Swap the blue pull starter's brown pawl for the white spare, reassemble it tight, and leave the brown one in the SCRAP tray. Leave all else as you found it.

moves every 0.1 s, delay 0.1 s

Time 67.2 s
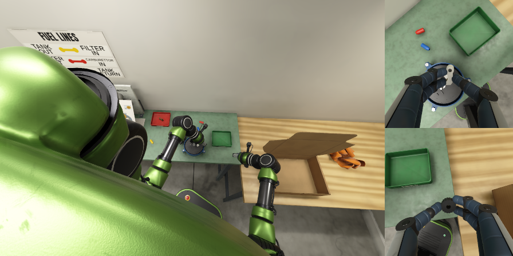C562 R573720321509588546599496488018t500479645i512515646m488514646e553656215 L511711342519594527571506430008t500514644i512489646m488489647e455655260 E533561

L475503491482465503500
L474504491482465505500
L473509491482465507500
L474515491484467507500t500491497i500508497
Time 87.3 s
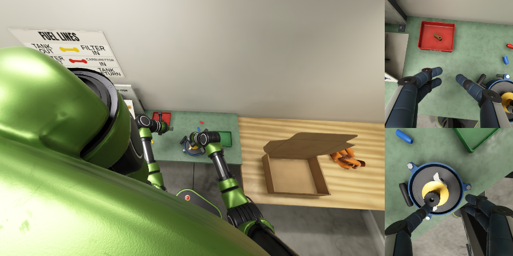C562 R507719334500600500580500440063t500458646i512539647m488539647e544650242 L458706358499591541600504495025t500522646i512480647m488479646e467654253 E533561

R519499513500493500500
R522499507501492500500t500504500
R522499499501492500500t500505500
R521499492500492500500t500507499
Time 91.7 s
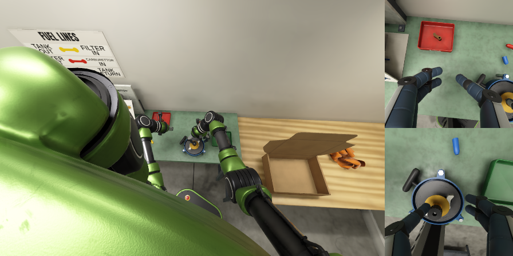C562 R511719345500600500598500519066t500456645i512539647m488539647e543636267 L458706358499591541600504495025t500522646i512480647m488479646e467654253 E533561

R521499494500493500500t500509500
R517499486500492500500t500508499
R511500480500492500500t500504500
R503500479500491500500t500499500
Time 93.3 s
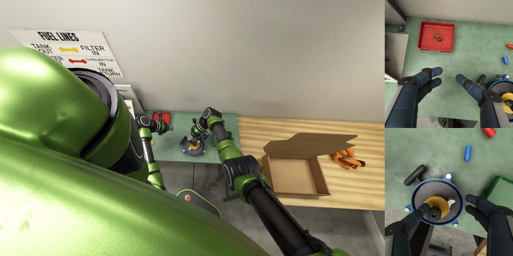C562 R510719347500600500592500540067t500455645i512539647m488539647e541628275 L458706358499591541600504495025t500522646i512480647m488479646e467654253 E533561

R520498498500493499500t500506500
R519499491499490499500t500508500
R513500485499485500500t500507500
R507501481499481500500
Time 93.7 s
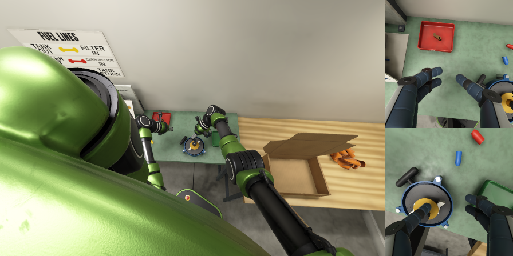C562 R515719349500600501590499544062t500460646i512539647m488539647e543626278 L458706357499591541600504495025t500522646i512480647m488479646e467654252 E533561

R498500482500481500500
R491500482500483500500t500497500
R485500482500486499500t500495500
R479501481499489500500t500493500
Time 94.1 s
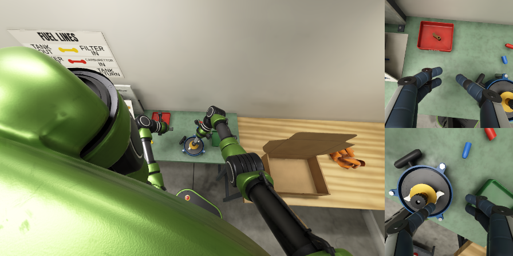C562 R515719344500600501578500562055t500467645i512539647m488539647e541629276 L458705358499591541600504495025t500522646i512480647m488479646e466654253 E533561

R470501486500493500500t500492501
R465501491t500493501
R472500495t500497500
Rt500501500
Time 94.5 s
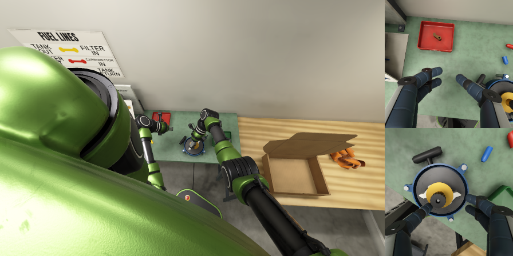C562 R506720340500600500573500568063t500458646i512539647m488539647e537628275 L458706358499591541600504495025t500522646i512480647m488479646e467654253 E533561

hold
R499499498
hold
hold
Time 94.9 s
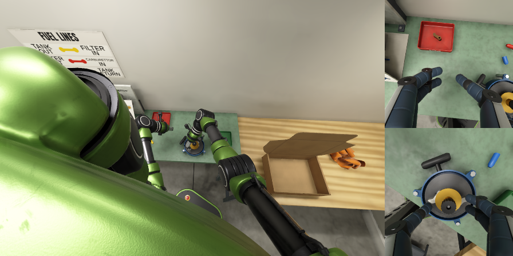C562 R504720340500600501573499568062t500460646i512539647m488539647e536628275 L458706358499591541600504495025t500522646i512480647m488479646e467654253 E533561

hold
hold
R500499498
hold
hold
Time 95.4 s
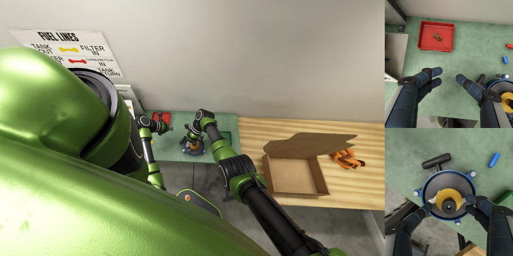C562 R504720340500600501573500568062t500460646i512539647m488539647e536628275 L458706358499591541600504495025t500522646i512480647m488479646e467654253 E533561

hold
Rt500505500i500495500m500495500
hold
Rt500505500i500495500m500495500
Rt500505500i500495500m500495500
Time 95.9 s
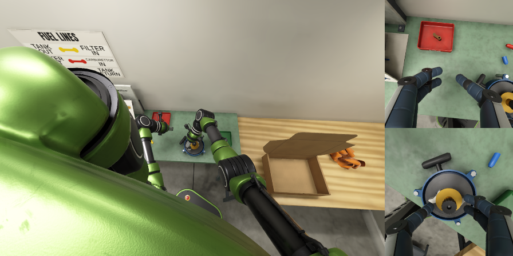C562 R504720340500600501573500568053t500464646i512535647m488534647e536628275 L458706358499591541600504495025t500522646i512480647m488479646e467654253 E533561

Rt500505500i500495500m500495500
Rt500505500i500495500m500495500
Rt500506500i500495500m500494500
Rt500506500i500495500m500494500
Rt500506500i500495500m500494500
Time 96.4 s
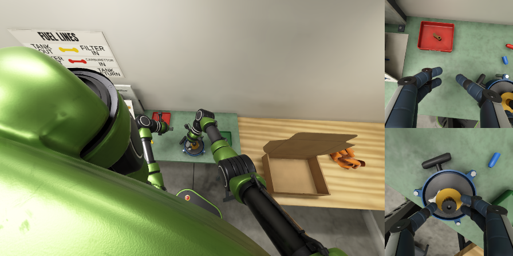C562 R504720340500600501573500568042t500470646i512529647m488529647e536628275 L458706358499591541600504495025t500522646i512480647m488479646e467654253 E533561

Rt500506500i500495500m500494500
Rt500506500i500495500m500494500
Rt500506500i500495500m500494500
Rt500506500i500495500m500494500
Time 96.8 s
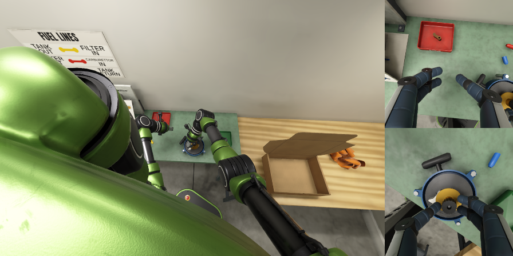C562 R504720340500600501573500568028t500478646i512524647m488522647e536628275 L458706358499591541600504495025t500522646i512480647m488479646e467654253 E533561

Rt500501500i500495500m500494500
Ri500495500m500494499
Ri500495500m500499499
Rt500507498i500497499m500495498
Rt500517493i500491496m500488495
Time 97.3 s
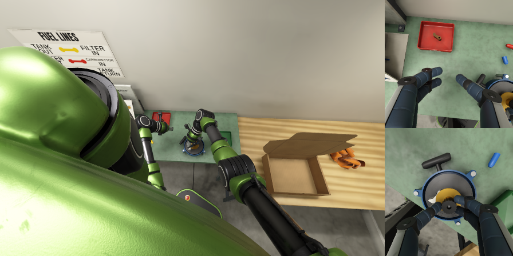C562 R504720340500600501573500568021t500479646i512517647m488517647e536628275 L458706358499591541600504495025t500522646i512480647m488479646e467654253 E533561

Rt500525489i500485494m500482493
Rt500520492i500487495m500485495
R501499498500508500500
R501499499500521500500
R501499499500534500500m500485494
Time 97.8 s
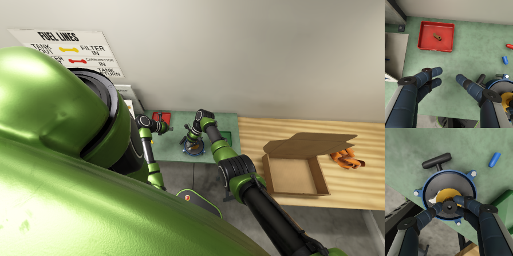C562 R504720340500600501574500567018t500482645i512517646m488516647e536629274 L458706358499591541600504495025t500522646i512480647m488479646e467654253 E533561

R501499498500541500500t500520492i500486495m500484494
R501499498500545500500t500522490i500485494m500482493
R501499498500546501500t500524489i500483493m500480492
R501499498501546501500t500525488i500482492m500480491
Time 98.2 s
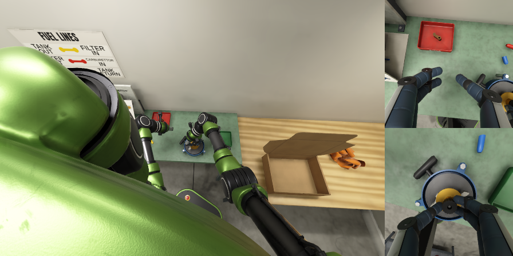C562 R503720340501600500595499532018t500482645i512517646m488516647e539637265 L458706358499591541600504495025t500522646i512480647m488479646e467654253 E533561

R501499498501546501500
R501499498501546501500
R501499498501546501500
R501499498501546500500
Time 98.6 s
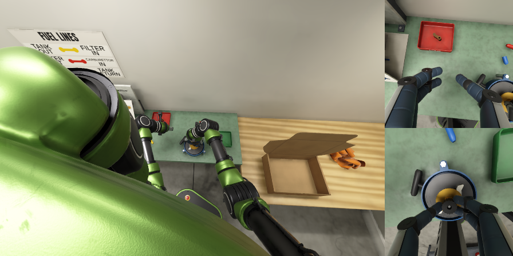C562 R504720340501600500598499482017t500482645i512516646m488515646e541644255 L458706358499591541600504495025t500522646i512480647m488479646e467654253 E533561

R501499498501546500500
R501499497501546500500
R501499497501546500500
R501499497501538501500
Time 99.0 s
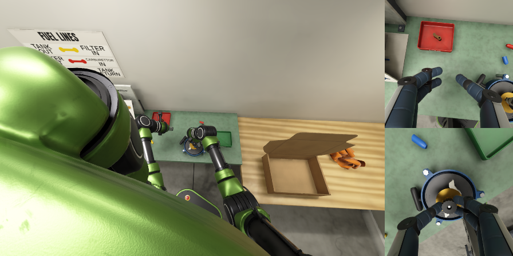C562 R504720340501600500577499436017t500481645i512516646m488515646e541648247 L458706358499591541600504495025t500522646i512480647m488479646e467654253 E533561

R501498498501524501500
hold
hold
hold
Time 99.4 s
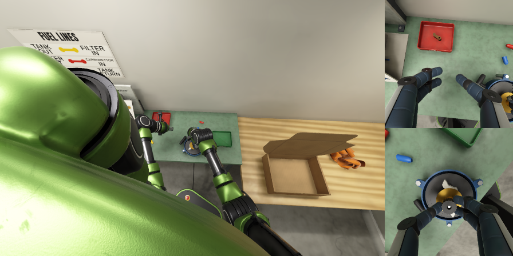C562 R503720340499600500551501414017t500481645i512516646m488515646e541649244 L458706358499591541600504495025t500522646i512480647m488479646e467654253 E533561

hold
R500499498
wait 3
R501499498500501500500t500522490i500485494m500483493
R501499497500498499500t500509497i500494498m500493498
R501499497500483499500t500499500i500501500m500501500
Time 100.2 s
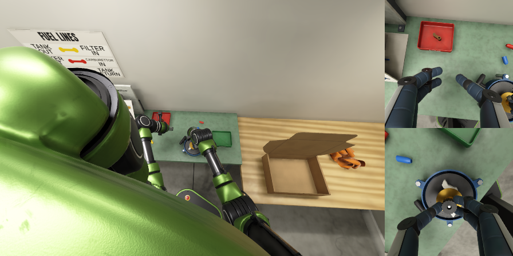C562 R503720340500600501551501414017t500481645i512516646m488515646e540649244 L458706358499591541600504495025t500522646i512480647m488479646e467654253 E533561

R501499497500464499500t500498500i500502500m500502500
R501499497500449500500t500498500i500503500m500503500
R501499498500441500500t500498500i500504500m500504500
R500499499500437501500t500496499i500506500m500508500
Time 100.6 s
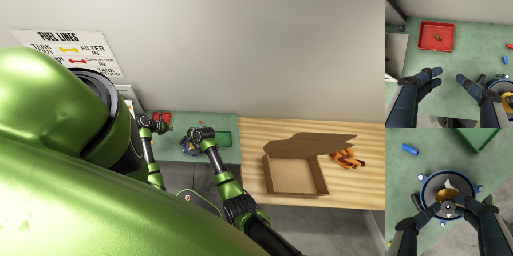C562 R504720340501600500574499433024t500477646i512518646m488517646e541648246 L458706358499591541600504495025t500522646i512480647m488479646e467654253 E533561

R499498500500436501500t500496499i500506500
R499498500499436501500i500504501
R499498500499436501500t500499500
R500498500499436501500m500501500
